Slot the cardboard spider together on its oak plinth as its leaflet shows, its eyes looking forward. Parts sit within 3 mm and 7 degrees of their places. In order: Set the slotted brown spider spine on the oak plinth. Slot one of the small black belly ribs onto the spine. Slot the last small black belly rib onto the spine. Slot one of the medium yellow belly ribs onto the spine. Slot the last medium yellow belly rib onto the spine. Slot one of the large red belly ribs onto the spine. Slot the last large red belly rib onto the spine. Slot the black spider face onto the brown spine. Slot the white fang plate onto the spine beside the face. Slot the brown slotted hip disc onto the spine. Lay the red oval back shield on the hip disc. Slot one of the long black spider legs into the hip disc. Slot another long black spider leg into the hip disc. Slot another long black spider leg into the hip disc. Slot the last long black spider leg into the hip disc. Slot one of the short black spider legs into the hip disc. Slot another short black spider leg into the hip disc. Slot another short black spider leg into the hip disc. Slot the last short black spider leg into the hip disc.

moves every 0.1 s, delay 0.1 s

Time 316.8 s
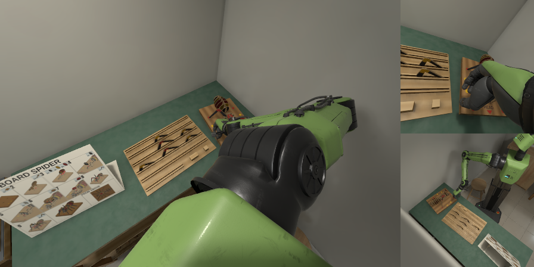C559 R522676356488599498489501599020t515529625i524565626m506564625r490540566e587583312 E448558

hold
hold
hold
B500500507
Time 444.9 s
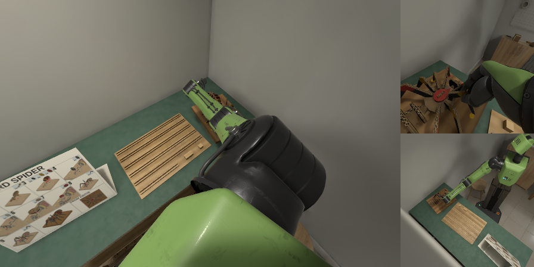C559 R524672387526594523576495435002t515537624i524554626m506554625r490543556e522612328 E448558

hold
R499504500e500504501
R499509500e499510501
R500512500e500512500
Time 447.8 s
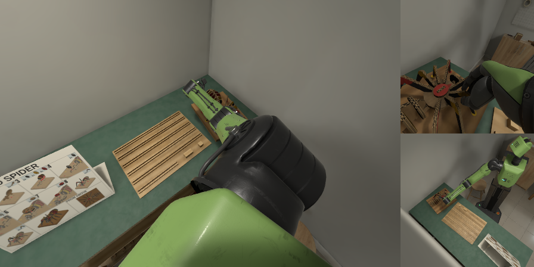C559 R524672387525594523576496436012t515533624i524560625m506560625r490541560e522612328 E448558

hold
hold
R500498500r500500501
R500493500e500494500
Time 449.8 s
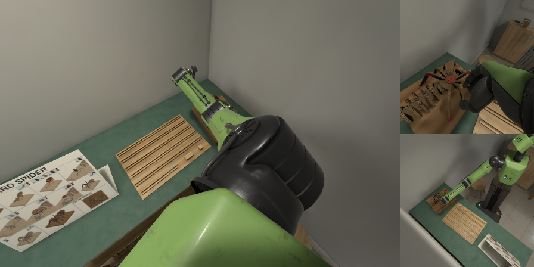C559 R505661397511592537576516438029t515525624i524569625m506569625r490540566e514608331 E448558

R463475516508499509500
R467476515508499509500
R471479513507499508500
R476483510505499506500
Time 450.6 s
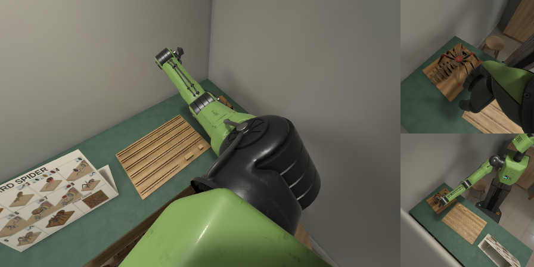C559 R483645407493586551573540444030t515525624i524569625m506569625r490540566e504601335 E448558

R500500500
hold
hold
hold
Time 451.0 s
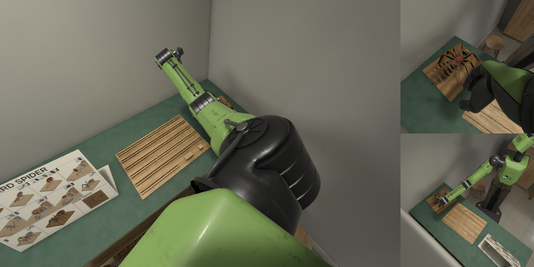C559 R483645407492586551573540444030t515525624i524569625m506569625r490540566e504601335 E448558

hold
hold
hold
hold
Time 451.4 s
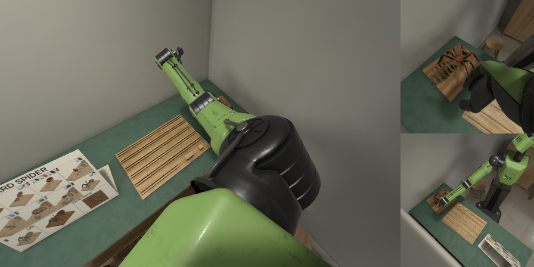C559 R483645407492586551573540444030t515525624i524569625m506569625r490540566e504601335 E448558

done
